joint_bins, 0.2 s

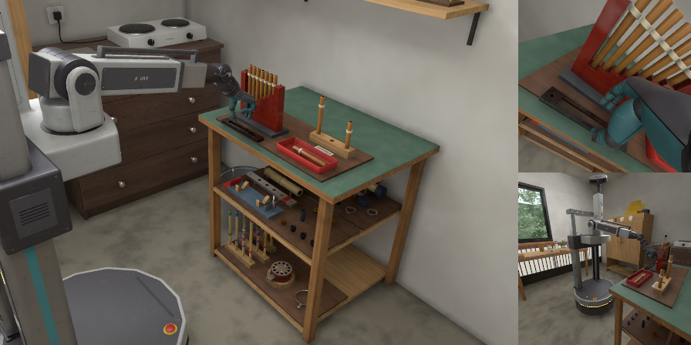R joints -8 77 91 -10 -40 17, 713 91 68, 1 0 -100, 100 -5 1, 46, tips 15 17 122, 24 78 123, 6 78 123, -8 31 78, -18 32 70. Torso joints 640. Base. Camera -367 -1175 828, 58 63 -52, 75 -67 4

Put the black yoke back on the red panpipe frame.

128 127 131 128 127 127 125 128 128 128 128 128 128 128 128 128 128 128 128 128 128 128 128 128 128 128
